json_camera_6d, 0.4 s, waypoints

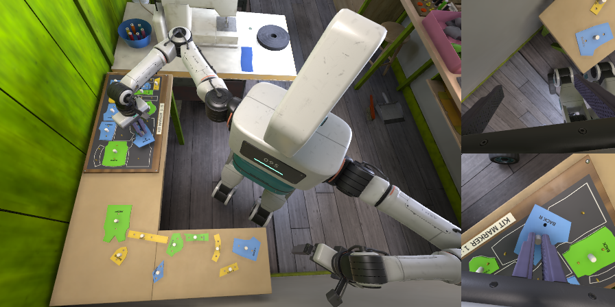R -391 -94 967, -9 41 91, -64 67 -37, 12. L 269 348 703, -9 40 91, -86 -49 14, 128. Base. Camera 958, 9 -40 -91
{"right": {"position": [-0.391, -0.094, 0.967], "rotation": [0.761, 0.615, -0.204, -0.642, 0.674, -0.366], "gripper": 0.012}, "left": {"position": [0.269, 0.348, 0.703], "rotation": [-0.506, 0.771, -0.386, -0.858, -0.495, 0.137], "gripper": 0.128}, "base": [0.000, 0.000, 0.000]}

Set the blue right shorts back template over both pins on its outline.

{"right": {"position": [-0.396, -0.139, 0.996], "rotation": [0.441, 0.836, -0.327, -0.893, 0.373, -0.251], "gripper": 0.009}, "left": {"position": [0.269, 0.348, 0.704], "rotation": [-0.506, 0.771, -0.387, -0.858, -0.495, 0.137], "gripper": 0.128}, "base": [0.000, 0.000, 0.000]}
